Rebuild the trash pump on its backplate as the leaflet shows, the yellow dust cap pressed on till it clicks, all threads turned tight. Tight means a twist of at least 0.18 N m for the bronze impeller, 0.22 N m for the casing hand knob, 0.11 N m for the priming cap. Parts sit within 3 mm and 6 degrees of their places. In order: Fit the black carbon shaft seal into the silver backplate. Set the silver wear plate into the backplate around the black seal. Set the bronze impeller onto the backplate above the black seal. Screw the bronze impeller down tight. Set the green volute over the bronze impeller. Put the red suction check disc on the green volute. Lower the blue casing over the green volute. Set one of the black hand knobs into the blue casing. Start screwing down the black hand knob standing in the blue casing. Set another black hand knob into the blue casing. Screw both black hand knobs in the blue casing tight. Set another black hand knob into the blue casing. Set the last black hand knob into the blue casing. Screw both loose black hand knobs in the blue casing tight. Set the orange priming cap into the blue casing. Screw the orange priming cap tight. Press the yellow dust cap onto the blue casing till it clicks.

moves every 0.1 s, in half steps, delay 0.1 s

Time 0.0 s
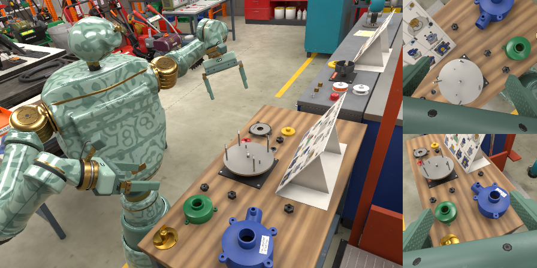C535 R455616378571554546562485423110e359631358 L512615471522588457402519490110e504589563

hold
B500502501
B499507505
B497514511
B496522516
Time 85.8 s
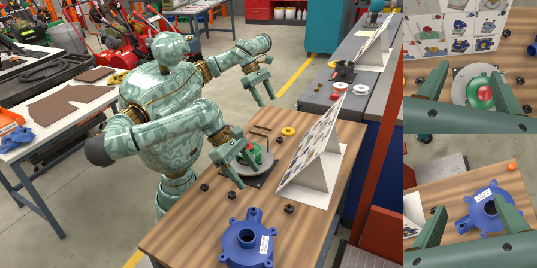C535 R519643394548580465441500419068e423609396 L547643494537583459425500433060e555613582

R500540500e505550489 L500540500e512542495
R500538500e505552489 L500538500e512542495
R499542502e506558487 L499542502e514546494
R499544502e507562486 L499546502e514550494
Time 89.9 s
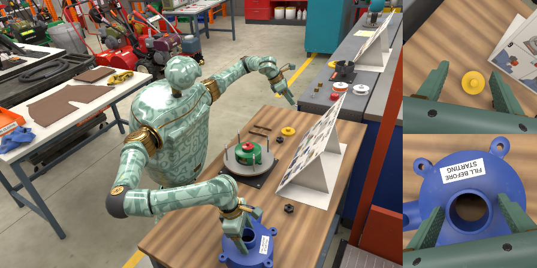C535 R515696383530595491472500404078e427648388 L587676555553584494488500401060e539652625

hold
hold
R500500500500500500460
R500500500500500500460
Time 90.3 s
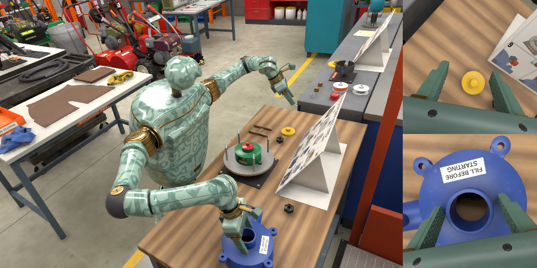C535 R515696383530595491472500404058e427649388 L587676555553584494488500401060e539652625

R500500500500500500460
R500500500500500500490
R500500500500500500490
R500500500500500500490
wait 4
R500482500
R499464502500498500500
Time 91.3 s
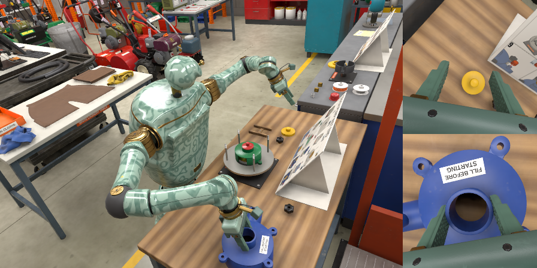C535 R515696383529595491472500404058e427648388 L587676555553584494488500401060e539652625

R502436505500488500500
R499416515501478498500
R503406530501464498500
R505408547501454498500
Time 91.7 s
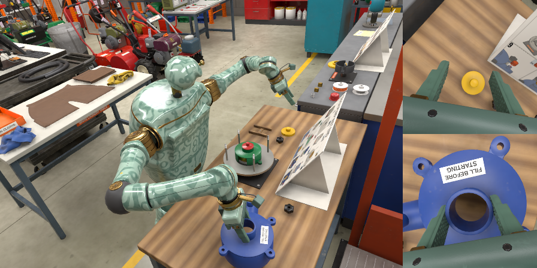C535 R515682386530595496487500401058e428642388 L587676555553584494488500401060e539652625

R508418564501446498500
R509428572502444496500e515464510 Le500502500
R507440575502444496500e517468511
R506448574501444498500e521474511
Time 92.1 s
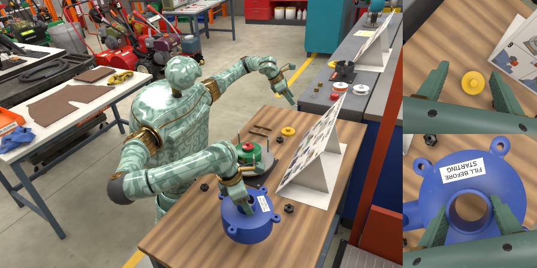C535 R517668400529595508527500404058e432635390 L587676555553584494488500401060e539652625

R506456574501444498500e528476512
R506460574503444499500e531476513
R506464574503444499500
R505468572500444500500
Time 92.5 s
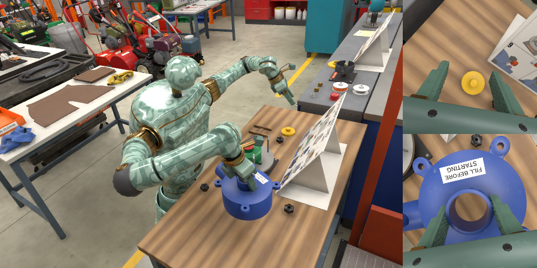C535 R519661415524595520564500423058e438631393 L587676555553584494488500401060e539652625

R506470570500446500500
R505472572502446501500
R503474571503444499500
R503476571503444499500
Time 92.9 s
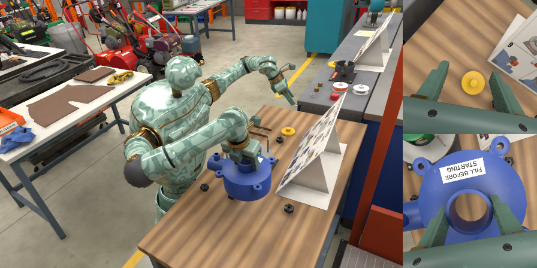C535 R520656430514595527590500455058e446627397 L587676555553584494488500401060e539652625

R503478571502446501500
R503480571500446500500
R503480571500444500500
R503480571500444500500
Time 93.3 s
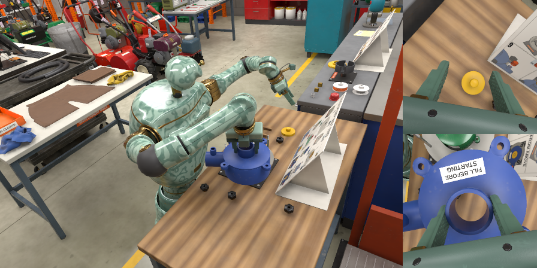C535 R521653444502595530600500495058e456623403 L587676555553584494488500401060e539652625

R503482571502444501500
R504484573502446501500
R505486576502446501500
R504488578500444500500
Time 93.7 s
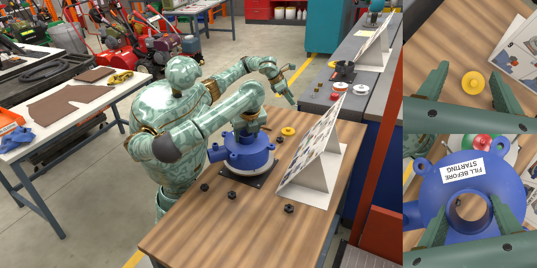C535 R523651459489595529593500536058e466619413 L587676555553584494488500401060e539652625

R504490582500444500500
R506492586500446500500
R506494586500450500500
R507500580500454500500
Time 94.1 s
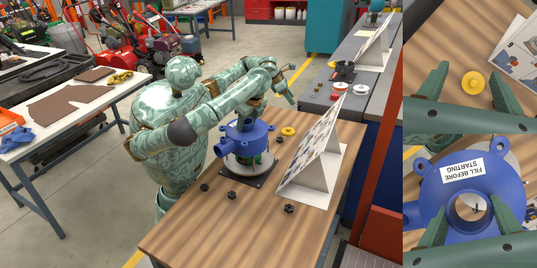C535 R524650477479595522572499569058e476615427 L587676555553584494488500401060e539652625

R505506567499464502500
R504512551499472502500
R501514530500484500500
R498516513500492500500
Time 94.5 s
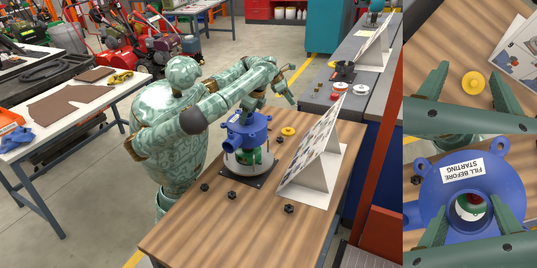C535 R526653488475595517555499583058e482616437 L587676555553584494488500401060e539652625

R497508501
R498500499
hold
hold
hold
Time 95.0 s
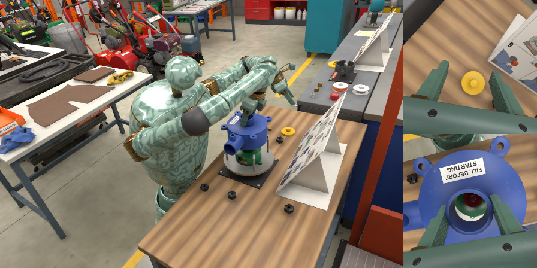C535 R526655489474595517554499584058e483617437 L587676555553584494488500401060e539652625

hold
R496494498
hold
R496494500
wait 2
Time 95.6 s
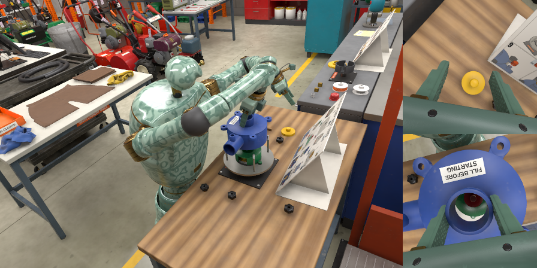C535 R525655489474595517554499584058e483617436 L587676555553584494488500401060e539652625

R497510501497500501500
R496528500
R496548500
R498558499
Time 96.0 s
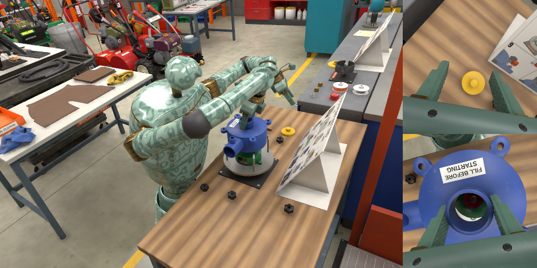C535 R525662489475595517555500584058e484620434 L587676555553584494488500401060e539652625

R498560499
R497554501
R496542500
R496528498
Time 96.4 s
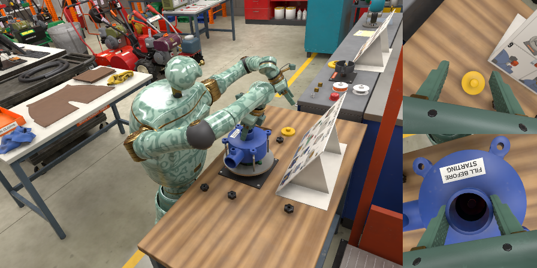C535 R525674489475595517555500584058e486628431 L587676555553584494488500401060e539652625

R498512499
hold
hold
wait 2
R497504501
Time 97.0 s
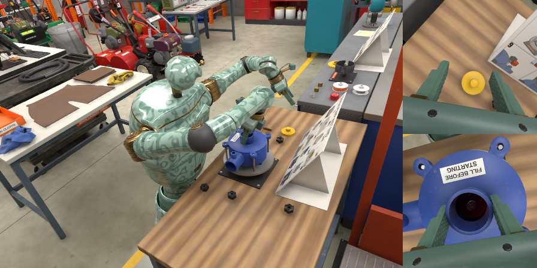C535 R525677489474595517555500584058e486629430 L587676555553584494488500401060e539652625

R497514501
R498518499499500502500
R498516499
hold
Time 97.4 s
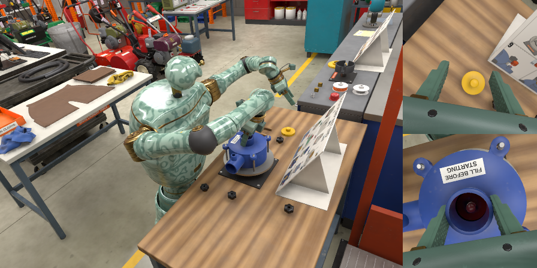C535 R525680489474595517555500584058e487631430 L587676555553584494488500401060e539652625

R497498501
hold
hold
R497500501500500500520
hold
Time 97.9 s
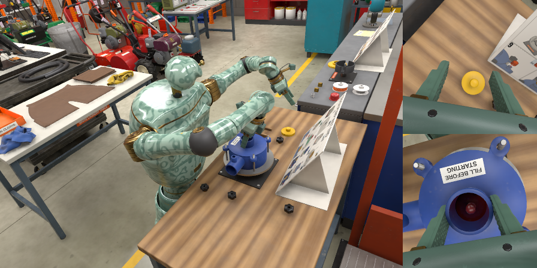C535 R525681489474595517555500584058e487632429 L587676555553584494488500401060e539652625

hold
R498500499
R498488499 L507500508500498500500
R498464499 L521498521500494500500
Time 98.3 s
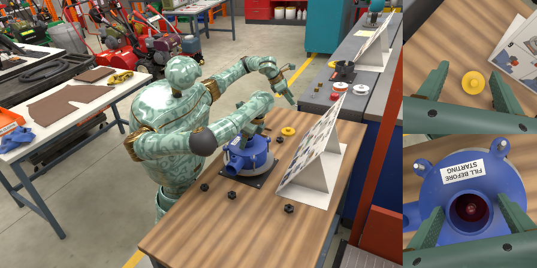C535 R525681489474595517555500584078e487631429 L587676555553584494488500401060e539652625

R497444496496506498500 L531498540499488497500
R496434491494516495500 L539498557499482497500
R489440472490536488496 L534498562500482496500
R478456446487558480500 L525496553500486496500
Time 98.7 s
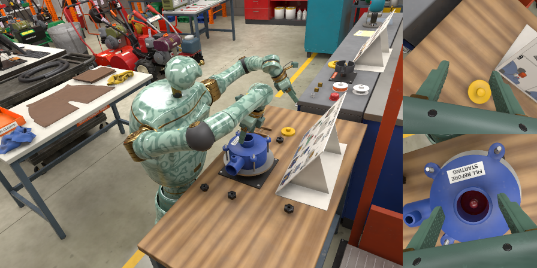C535 R524670487478596516561501579078e482624428 L594676564555584499498500400060e535653628

R469476427487574476491 L513496533501492498500
R468490421489582477500
R468504424492586480494 L501498503
R469514429496590485500
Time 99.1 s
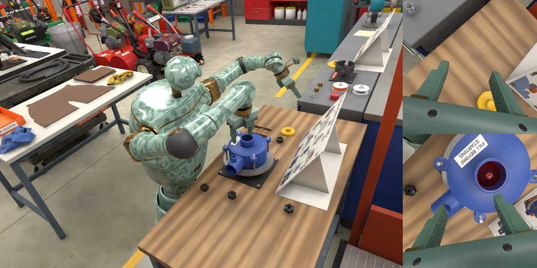C535 R519666472502599513593493537061e467623411 L597676570555583502502500400060e534654630

R468522430501590489494
R467528432504590496500
R465538436509590500493
R468546439513590500500
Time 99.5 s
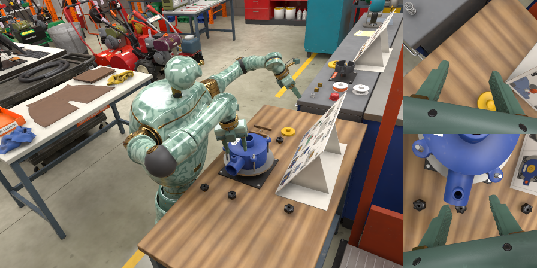C535 R512671458516598509595487473048e453629399 L597676570556583502503500400060e534654630

R471560446517590502500
R475576452521590504500
R481584466519578503500
R489582481513556500500
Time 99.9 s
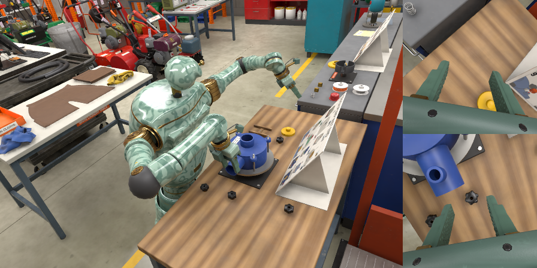C535 R506685447521597510560495420048e442642391 L597676570556583502503500400060e534654630

R495572493509534500500
R498560499
R499540502500504500500
R499518502
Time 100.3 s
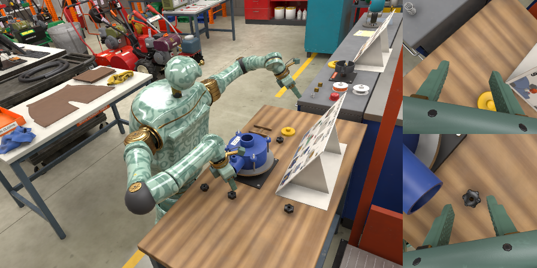C535 R505700445523597511542500409048e441650390 L597676570556583502503500400060e534654630

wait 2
R498498499
hold
R500508500500498500500
R500524500500494500500
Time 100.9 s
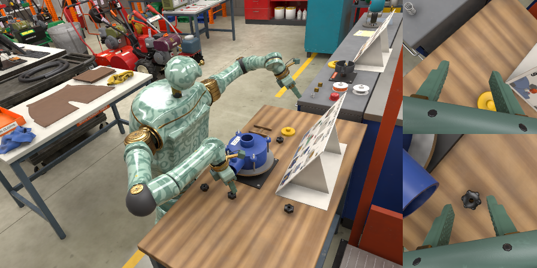C535 R505701445523597510542500409048e441650390 L597676570556583502503500400060e534654630

R500538500501492498500
R500544500501492498500
R499542502
R499536502500498500500
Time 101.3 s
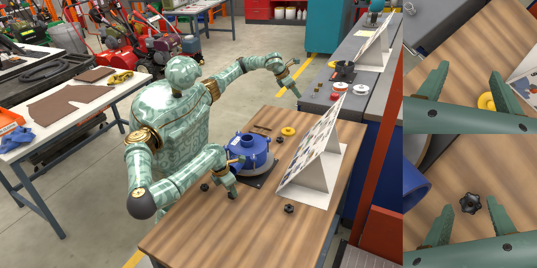C535 R506709445523597512547500412048e440655389 L597676570556583502503500400060e534654630

R500526500
R498512499
hold
hold
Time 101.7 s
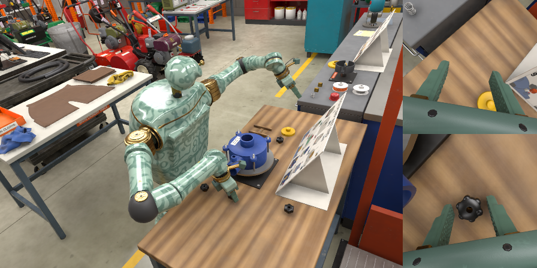C535 R506713445523597512547500412048e440657389 L597676570556583502503500400060e534654630

R500500500500500500460
R500500500500500500460
R499500502500500500463
hold
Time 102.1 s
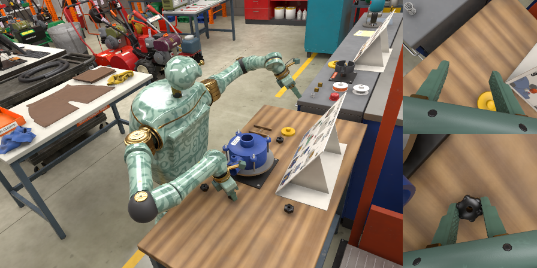C535 R506713445523597512547500412032e440657389 L597676570556583502503500400060e534654630

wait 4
R502500501
hold
hold
hold
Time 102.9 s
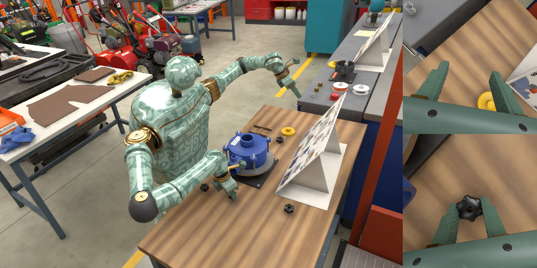C535 R506713446523597512547500412032e441657389 L597676570556583502503500400060e534654630

R500474500
R499446502
R499414506
R501396512
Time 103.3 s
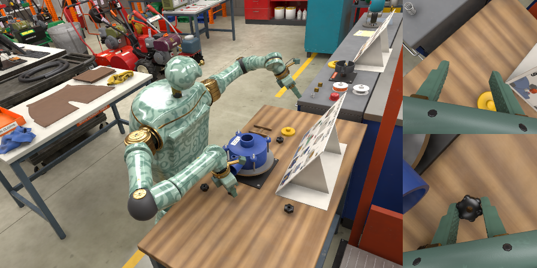C535 R506704446523597512547500412032e441652389 L597676570556583502503500400060e534654630

R505388522500502500500
R505388534
R506394550500502500500
R509400563500502500500e549430536
